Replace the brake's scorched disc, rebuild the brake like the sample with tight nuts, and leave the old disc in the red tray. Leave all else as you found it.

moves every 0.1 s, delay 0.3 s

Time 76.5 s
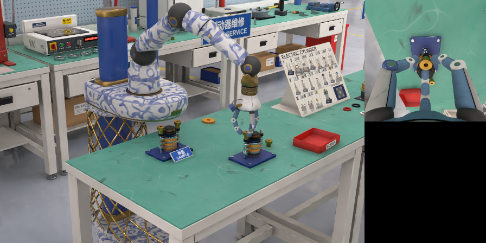C521 R562682707500600500500500600033t500475646i522512647m479512647e499579742

R500499500499554500500m499500500
R499500500499553500500
R499500500500553500500
R500500500500553500500
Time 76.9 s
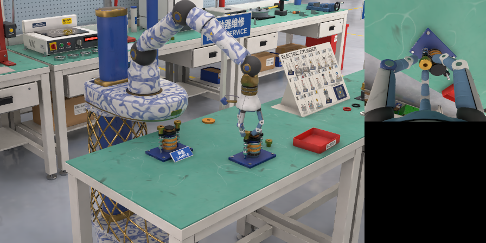C521 R562682707500600500574500567036t500474646i523513647m478513647e503578747

R500499500500554500500
R500499501500553500500
R500500501500554500500
R500500501500554500500
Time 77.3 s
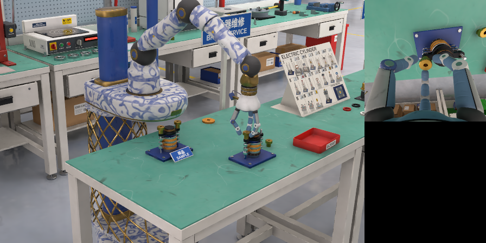C521 R562682707500600500600500491036t500474646i523513647m477513647e507577751

R500500500500554501500
R500500500500554501500
R500500500499554500500
R500500501499554500500
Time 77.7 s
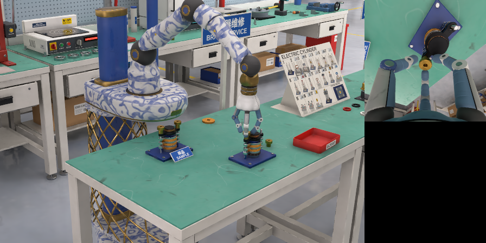C521 R562682707500600500561500421036t500474646i523513647m477513647e512577756

R500500501500554500500
R501500500500554500500
R500499500500553500500
R500500500500554500500
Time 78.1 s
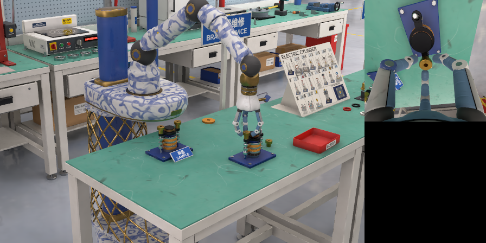C521 R562682707500600500482500402036t500474646i523513647m477513647e516578761

R500500500500554501500
R500500500499554501500
R500500500499555501500
R500500500500553500500t500502501i496498500m503499500e512508512
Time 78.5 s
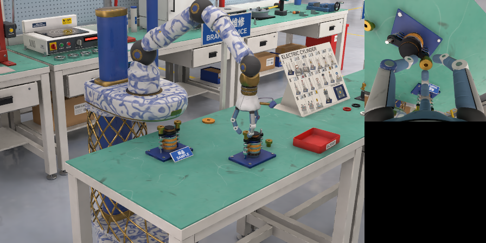C521 R562682707500600501416500446036t500474646i523513647m477513647e520580765

R500500500500554500500t500504501i494497500m505497500
R500500500500553500500t500505500
R500499499500554500500t500506500i494497500m505497500
R500500500500551501500t500506500i498499499m505497500
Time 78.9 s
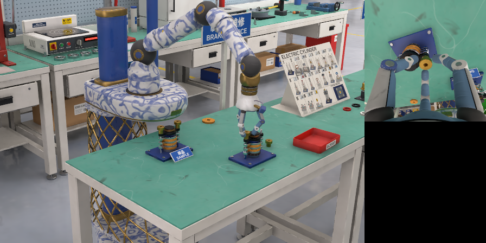C521 R562682707500600500403500526031t500476647i520512647m479512647e525583770

R500500500500531501500t500506500i499500499m501500500
Rt500504498i492497497m505496497
Rt500509495i484492493m512492493
Rt500514492i478488488m519488489
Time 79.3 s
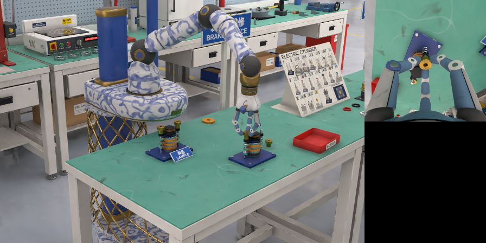C521 R562682707500600500441500581024t500481648i519510648m483510648e528586773

R500500500500496500500t500515492i478488488m519488488
R500499500500477500500
R500499501500457500500
R500499501500448499500i480488488m520490489
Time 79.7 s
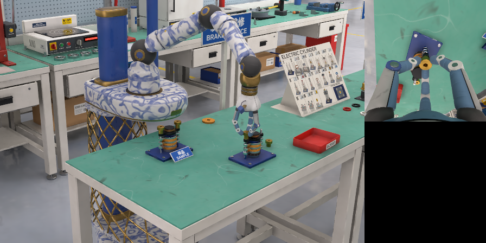C521 R562682707500600500440500580021t500482646i517509647m484509646e528586773

R500499501500445499500
R500499501500446500500
R500499501500447500500
R500499501501447499500
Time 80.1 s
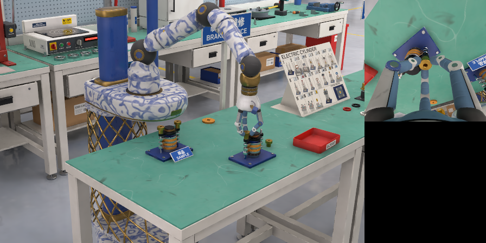C521 R562682707500600500402500519021t500482646i516510647m484509646e525582770

R500499501501447499500
R500499501500446500500
R499499501500445500500
R499499501501446500500
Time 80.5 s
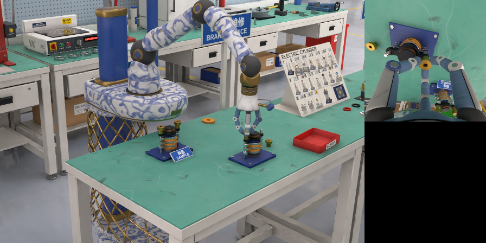C521 R562682707500600500419500441021t500482646i516510647m483509646e520579765

R499499500501447500500
R499499500501446500500
R499499500501446500500i481487489m520490489
R500499500501447500500
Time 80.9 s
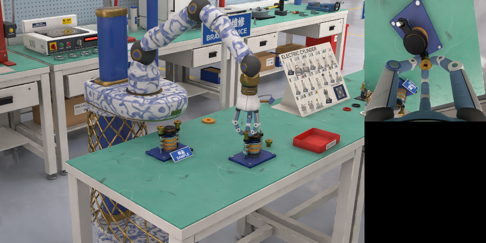C521 R562682707500600500489500401021t500482646i516510647m483509646e516577761

R500499500500445500500
R499499500500445499500
R499499500501446500500
R500499500501446500500
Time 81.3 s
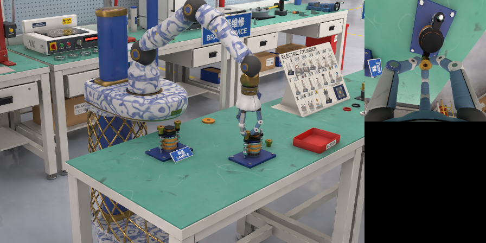C521 R562682707500600500566500425021t500482646i516510647m483509647e511577756

R500499500501446500500e493501492
R500499500500446500500
R500499500500446500500
R500499500500446500500
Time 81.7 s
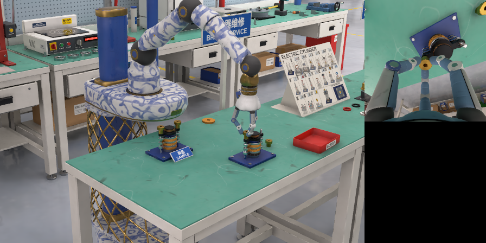C521 R562682707500600500600500498021t500482646i516509647m483509647e507577751

R500499500500447500500
R500499500500446500500
R500499500501446500500
R500499500501446500500
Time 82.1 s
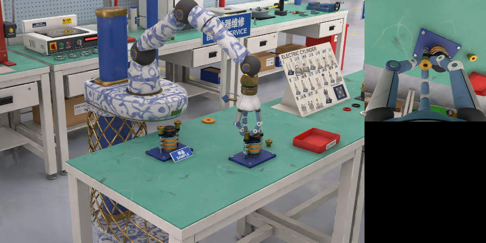C521 R562682707500600500569500573021t500482646i516509647m484509646e503577747

R501499500500446500500
R501499500500446500500
R500499500500447500500t500511495i485490492m516493492
R500499500500445500500t500504499i495496498m505497498
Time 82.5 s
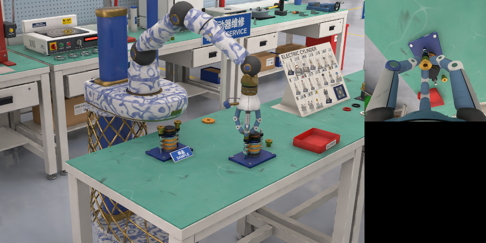C521 R562682707500600500493500600021t500482646i517509647m484509646e499580741

R500499501500453500500t500499500i501500500m499500500
R500500500500492499500t500499500i501501500
R500500500500533499500t500498499i501501499m499501499
R500500500500551500500t500498499i502501499m498501499
